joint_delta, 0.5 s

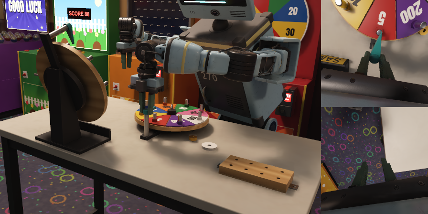R joints 146 99 -93 131 -77 110 -74, 302 -445 1005, 0 0 -100, 94 33 0, 34. L joints 121 15 -86 73 91 -96 73, 584 68 949, 0 0 -100, -27 96 0, 24. Torso joints 380. Base. Camera 1312 956 1304, -64 -71 -29, -75 66 3

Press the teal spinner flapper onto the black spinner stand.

R500498499498500499500500 L493499498497494505498476 B500500500
